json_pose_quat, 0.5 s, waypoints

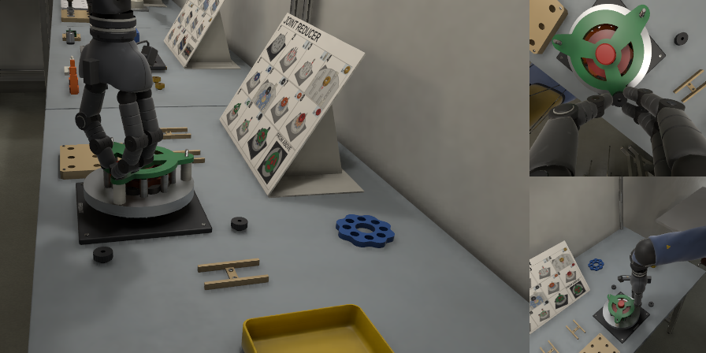R 429 -530 119, 0 0 -100, 39 -92 0, 15, tips 0 -20 176, 15 18 178, -15 18 178. Base. Camera 140 -1259 450, 56 72 -41, 81 -58 8
{"arm": {"position": [0.429, -0.530, 0.119], "rotation": [0.002, -0.980, -0.198, 0.000], "gripper": 0.015, "thumb": [0.000, -0.020, 0.176], "index": [0.015, 0.018, 0.178], "middle": [-0.015, 0.018, 0.178]}, "base": [0.000, 0.000, 0.000]}

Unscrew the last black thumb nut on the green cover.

{"arm": {"position": [0.428, -0.532, 0.119], "rotation": [0.000, -0.966, -0.258, -0.001], "gripper": 0.024, "thumb": [0.000, -0.023, 0.176], "index": [0.015, 0.023, 0.178], "middle": [-0.015, 0.023, 0.178]}}
